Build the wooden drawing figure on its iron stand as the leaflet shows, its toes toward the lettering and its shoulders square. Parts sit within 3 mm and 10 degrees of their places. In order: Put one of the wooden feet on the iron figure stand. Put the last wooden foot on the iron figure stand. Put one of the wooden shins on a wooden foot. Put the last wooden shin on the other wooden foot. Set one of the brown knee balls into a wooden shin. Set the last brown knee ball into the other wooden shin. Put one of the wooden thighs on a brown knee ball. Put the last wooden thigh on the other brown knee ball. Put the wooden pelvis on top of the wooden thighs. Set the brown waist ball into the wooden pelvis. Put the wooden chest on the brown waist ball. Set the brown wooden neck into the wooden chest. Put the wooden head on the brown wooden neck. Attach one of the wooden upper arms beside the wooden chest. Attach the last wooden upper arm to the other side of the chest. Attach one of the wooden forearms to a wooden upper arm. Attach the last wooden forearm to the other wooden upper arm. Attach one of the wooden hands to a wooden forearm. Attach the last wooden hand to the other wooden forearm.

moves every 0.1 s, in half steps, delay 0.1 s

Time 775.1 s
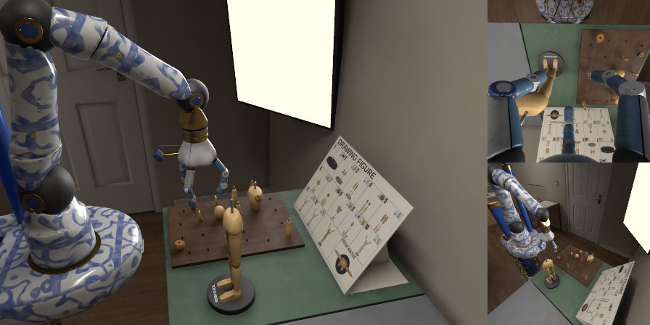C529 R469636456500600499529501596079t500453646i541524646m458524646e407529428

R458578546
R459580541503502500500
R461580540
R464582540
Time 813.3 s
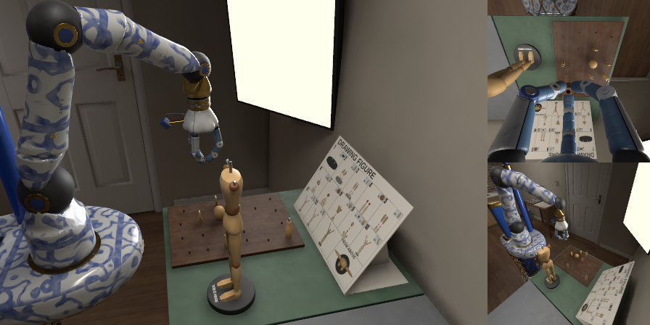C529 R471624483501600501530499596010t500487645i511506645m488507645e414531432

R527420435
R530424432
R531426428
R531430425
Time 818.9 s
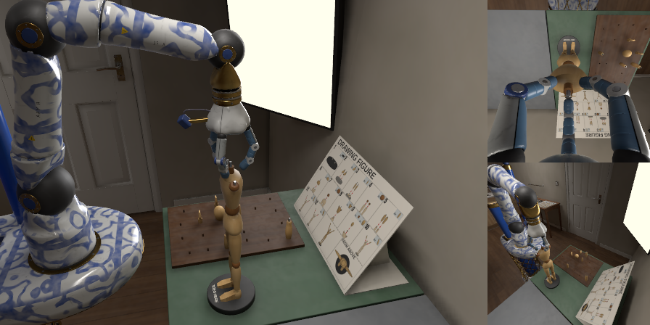C529 R491605437500600500530500595046t500468647i526515646m473516646e411530424

Ri506503500
hold
Ri502501500
R500488500
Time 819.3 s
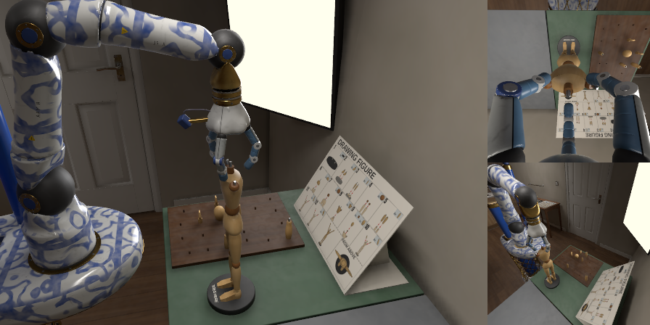C529 R491605437500600500530500595063t500460647i534520646m466520646e411530424

R497468503
R491460516
R482466538
R476482556500496500500
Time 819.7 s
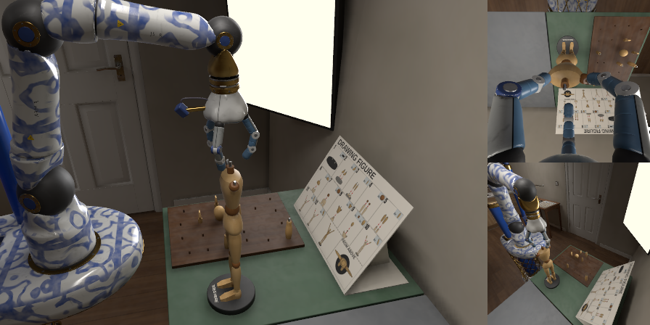C529 R489599439501600500530500595064t500460647i535520646m466520646e410529424

R472502566500494500500
R473524571500492500500
R476546573500490500500
R481560574501490501500
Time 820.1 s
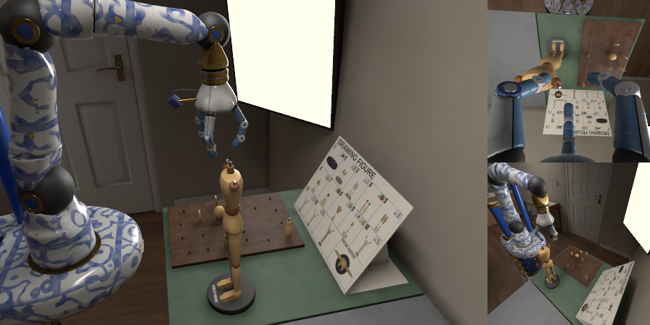C529 R484601454501600499525500597064t500460647i535520646m465520646e407529427

R486568571501490501500
R490572570500488500500
R493576567501488499500e547512505
R492578565503488500500
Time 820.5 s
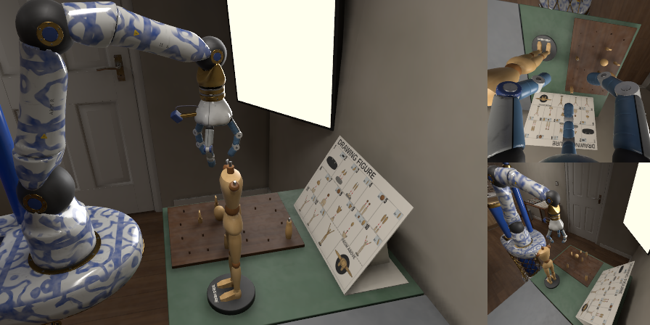C529 R480617470500600499516501599064t500460647i535520646m465520646e413530429

R494578563503488500500
R496580564501488499500
R496580564501488499500
R496580564501490499500
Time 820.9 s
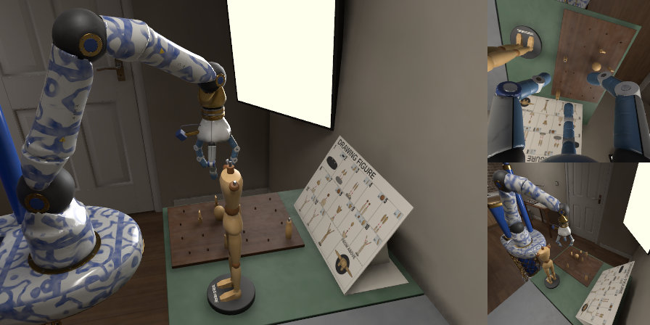C529 R479635485500600500507500600064t500460647i535520646m465520646e426535433

R496580564501490499500
R496582564501488499500
R496582561501488499500
R497582560501488499500
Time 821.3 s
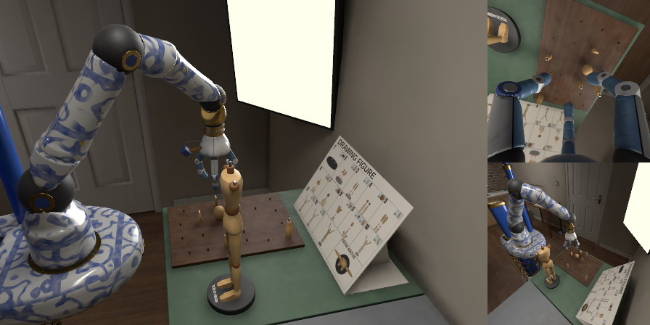C529 R477653499500600499499501600064t500460647i535520646m465520646e439543442

R495584558501488499500
R497586554501490499500
R498586550501492499500
R500578535
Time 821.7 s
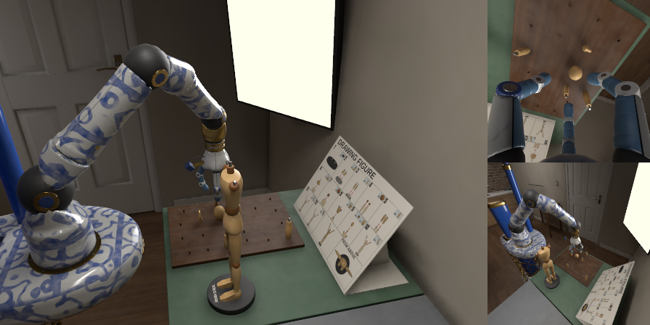C529 R476672512500600499490501600064t500460647i535520646m465520646e448556454

R501562517501498499500
R500538506
R501516501
hold
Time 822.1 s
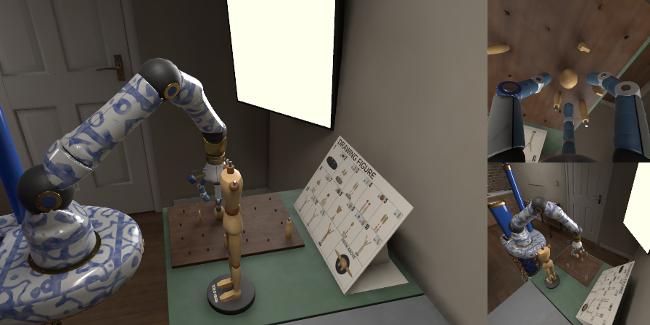C529 R476684516500600500489500599064t500460647i535520646m465520646e452565462

R501498499501500499500
hold
hold
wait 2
R500512500t500506500i496498500m504498500
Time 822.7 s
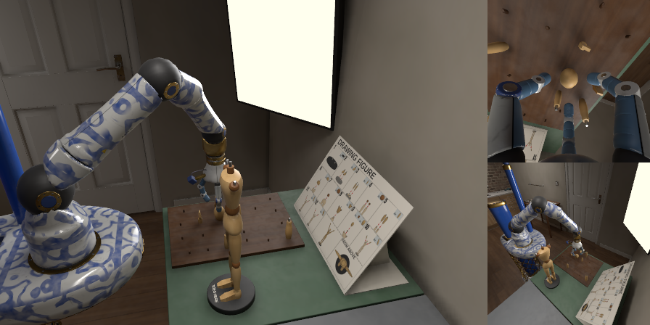C529 R476684516500600500489500599064t500460647i535520646m465520646e452565462

R501526501
R501536501m504498500
R500540500t500506500i496498500m504498500
R501534499t500506500i496498500m504498500
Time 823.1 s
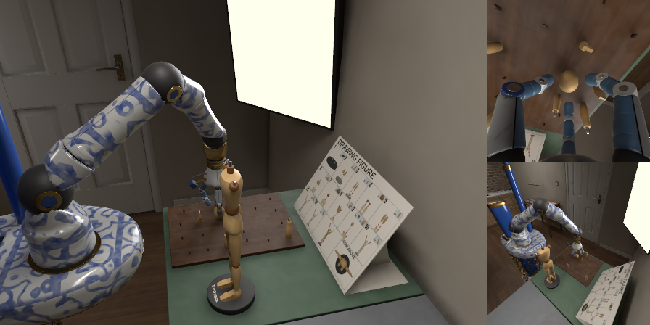C529 R476689516500600500489500599055t500465647i532519646m469518646e453568463

R501524499t500506500i496498500m504498500
R499514499t500506499i497498500m504498500
Rt500506500i497498500m504498500
Rt500505500i497498500m504497500
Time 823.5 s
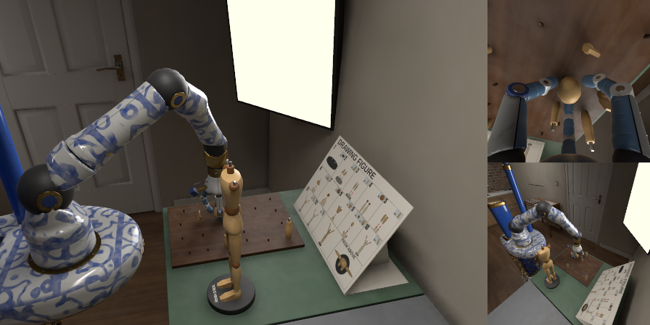C529 R476695516500600500489500599045t500472647i528516646m473516646e455572465

Rt500504500i497498500m504497500
Rt500505500i497498500m504497500
Rt500505500i497498500m504498500
Rt500499500i497498500m504498500
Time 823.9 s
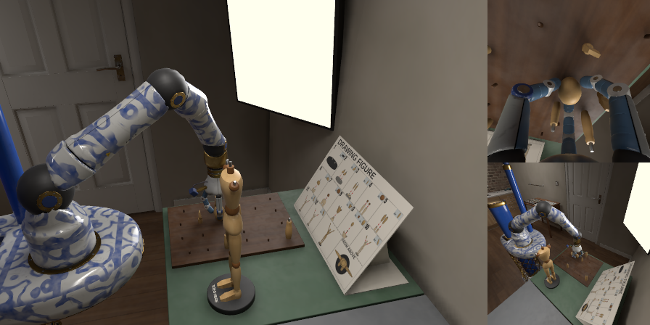C529 R476695516500600500489500599035t500478647i525514646m477513646e455571465

Rt500499499i497498500m504498500
Ri497498501m499500500
Rt500501499i501500500m501500499
Rt500506498i496498498m506497497
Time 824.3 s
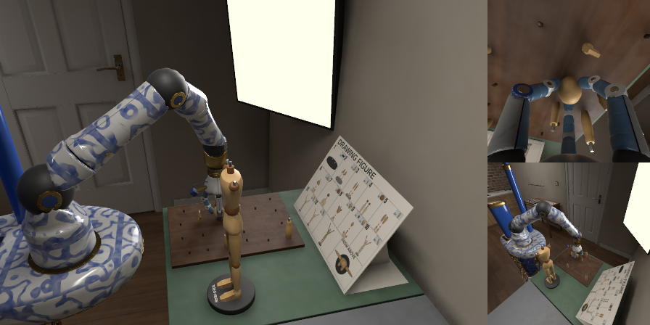C529 R476695516500600500489500599031t500477647i522513647m480512647e454571465

Rt500509497i491495495m511494495
hold
hold
R500478500
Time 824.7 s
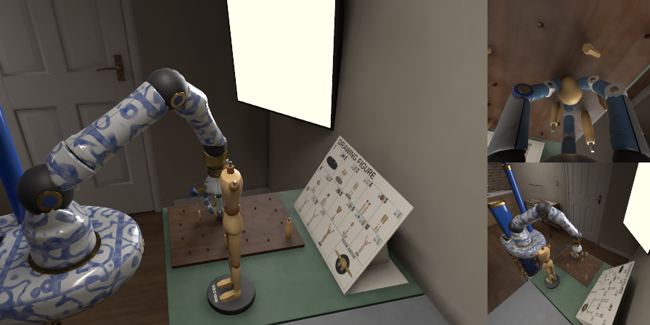C529 R476695516500600500489500599029t500479646i521512646m481511646e455571465

R501454496
R502434480m508494497
R506422467
R508416459t500508497i490494496m510493496
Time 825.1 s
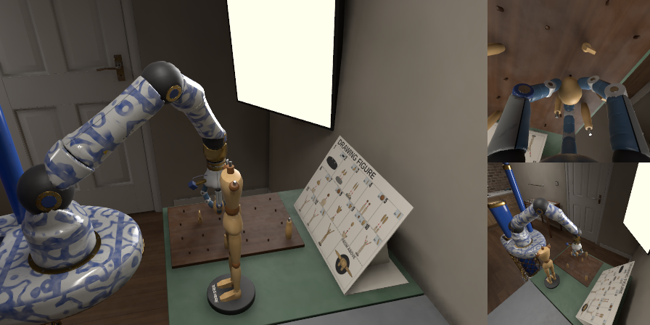C529 R476686514501600501489500599028t500479646i521512646m481511646e452565461

R509412454t500509497i489494496m511492495
R509412451t500510496i488493495m513491494
R508412450
R509414449
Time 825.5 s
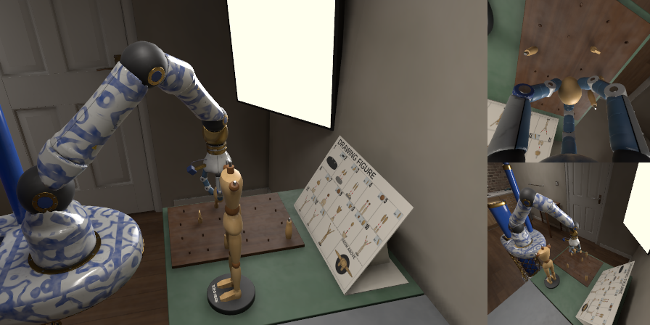C529 R478667504501600501489499599028t500479646i521512646m481511646e447552449

R509414449m512492494
R509412449
R510412447
R512414449
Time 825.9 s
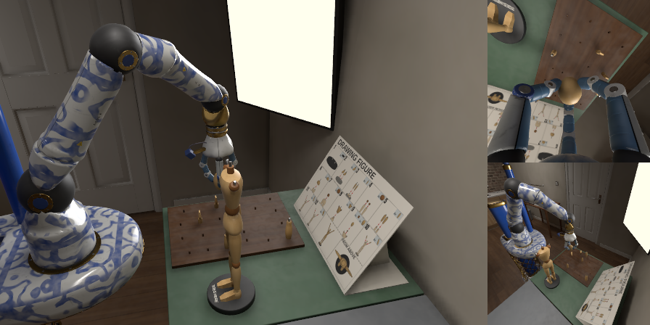C529 R480647493501600501489499599028t500479646i521512646m481511646e437541438

R512414449
R509414449
R509412449
R509414449
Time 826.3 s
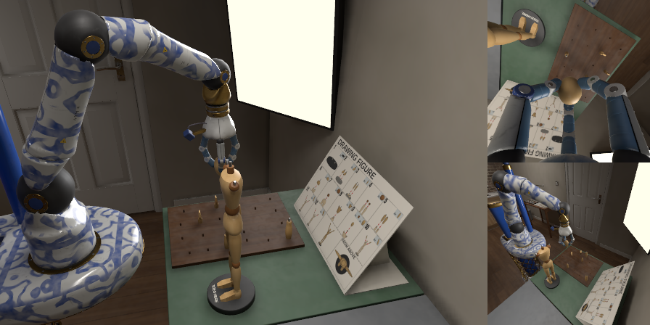C529 R483628482501600501489499599028t500479646i521512646m481511646e425534431

R512414449
R512414446
R510416444
R510416442
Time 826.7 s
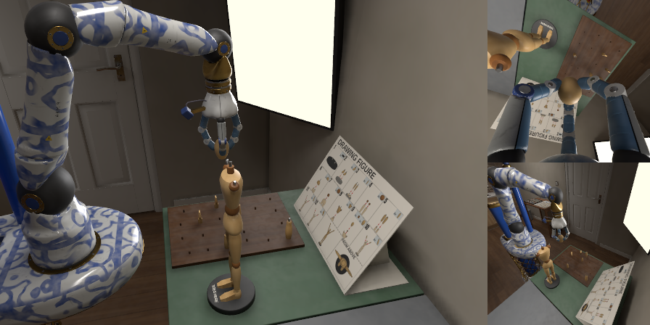C529 R485609470501600501488500599028t500479646i521512646m481511646e416531428

R513418439
R514424434
R517432428
R515446424
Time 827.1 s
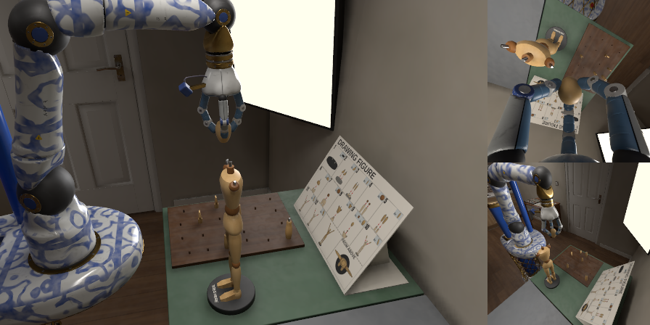C529 R487591456501600501488500599028t500479646i521512646m481511646e411530426

R514462426
R513484433
R510508444
R507526466t500509497i490494496m510492495
